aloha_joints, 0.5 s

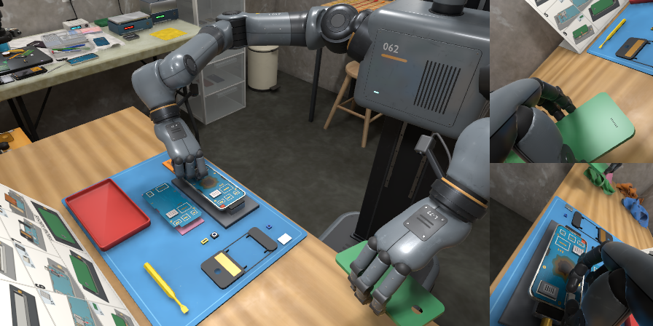R joints 40 78 -35 101 111 -69 -49, 551 -291 836, -1 -2 -100, 27 96 -2, 1, tips 17 33 108, 25 57 110, 6 45 65, -14 43 58. L joints 61 76 -50 105 -102 63 -155, 570 164 911, -1 1 -100, -94 34 1, 68, tips 17 -6 124, 28 -90 125, 6 -90 125, -16 -90 121. Torso joints 521. Camera 933 226 1355, -58 -54 -61, -67 74 -1
[1.065, 1.326, -0.866, 1.830, -1.785, 1.099, -2.710, 0.70, 0.017, -0.006, 0.124, 0.028, -0.090, 0.125, 0.006, -0.090, 0.125, -0.016, -0.090, 0.121, 0.696, 1.359, -0.617, 1.765, 1.943, -1.210, -0.857, 0.01, 0.017, 0.033, 0.108, 0.025, 0.057, 0.110, 0.006, 0.045, 0.065, -0.014, 0.043, 0.058, 0.521]

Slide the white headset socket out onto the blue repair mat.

[1.066, 1.324, -0.867, 1.829, -1.785, 1.100, -2.710, 0.54, 0.017, -0.019, 0.123, 0.030, -0.083, 0.125, 0.005, -0.085, 0.125, -0.019, -0.089, 0.121, 0.748, 1.342, -0.616, 1.546, 1.997, -1.327, -1.018, 0.00, 0.019, 0.043, 0.103, 0.024, 0.047, 0.104, 0.006, 0.045, 0.064, -0.014, 0.043, 0.057, 0.520]
